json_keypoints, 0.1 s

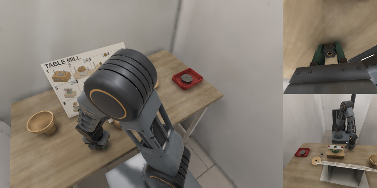R 311 171 14, 0 0 -100, -62 -78 0, 32. Base. Camera 7 127 662, 56 -33 -76, -51 -86 0
{"arm": {"points": [310.9, 171.0, 133.5, 327.0, 191.3, 13.6, 294.8, 151.1, 13.5]}, "base": [0.0, 0.0, 0.000]}

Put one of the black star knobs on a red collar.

{"arm": {"points": [311.8, 170.6, 138.5, 318.3, 178.9, 18.5, 305.2, 162.6, 18.4]}, "base": [0.0, 0.0, -0.001]}
